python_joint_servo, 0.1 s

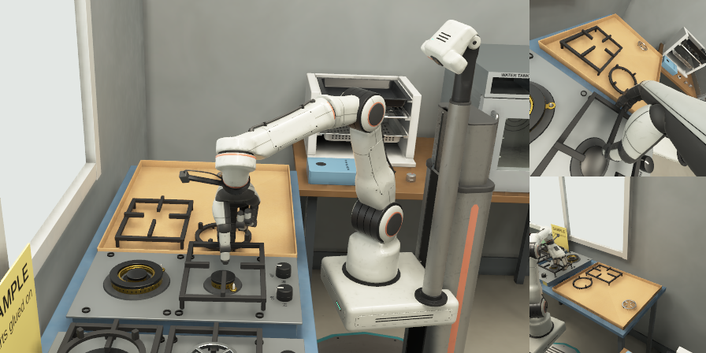R joints -32 13 87 -63 122 90, 516 192 904, 3 16 -99, -15 -97 -17, 88, tips 20 12 177, 33 121 178, 9 122 178, -14 61 79, -31 60 72. Torso joints 289. Base. Camera 693 1607 1676, -17 -91 -38, -98 17 3
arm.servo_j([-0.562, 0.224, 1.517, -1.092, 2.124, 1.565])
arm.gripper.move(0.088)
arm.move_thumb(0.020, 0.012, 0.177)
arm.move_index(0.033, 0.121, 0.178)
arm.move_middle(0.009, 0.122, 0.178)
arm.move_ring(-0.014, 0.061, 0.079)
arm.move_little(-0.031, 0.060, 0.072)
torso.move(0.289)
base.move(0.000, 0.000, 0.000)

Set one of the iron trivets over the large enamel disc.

arm.servo_j([-0.547, 0.207, 1.521, -1.063, 2.105, 1.561])
arm.gripper.move(0.073)
arm.move_thumb(0.024, 0.069, 0.164)
arm.move_index(0.031, 0.090, 0.175)
arm.move_middle(0.008, 0.093, 0.173)
arm.move_ring(-0.014, 0.062, 0.079)
arm.move_little(-0.031, 0.060, 0.073)
